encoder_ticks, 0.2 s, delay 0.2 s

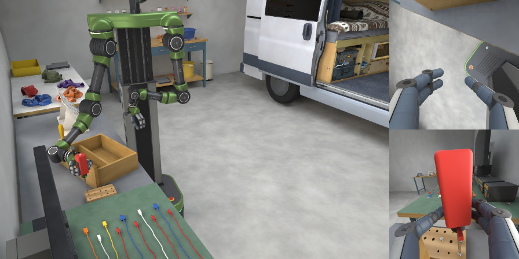R joints 48 22 45 81 -103 -22, 595 -440 176, 95 31 -7, 31 -95 1, 34, tips 0 -22 142, 12 29 148, -12 29 148. L joints -87 -13 121 11 -101 116, 137 -56 152, 43 19 -88, -79 -40 -47, 39, tips 0 29 145, 12 -28 147, -12 -28 147. Torso joints 707. Base. Camera 2064 -385 1045, -84 32 -43, 36 93 -1
2589,2303,2564,2967,874,1798,34,0,-22,142,12,29,148,-12,29,148,1059,1900,3420,2171,895,3365,39,0,29,145,12,-28,147,-12,-28,147,707,0,0,2048

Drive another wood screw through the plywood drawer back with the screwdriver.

2589,2308,2549,2963,876,1791,19,0,18,117,12,-9,132,-12,-10,131,1060,1901,3420,2172,894,3364,40,0,28,145,12,-28,147,-12,-28,147,707,0,0,2048
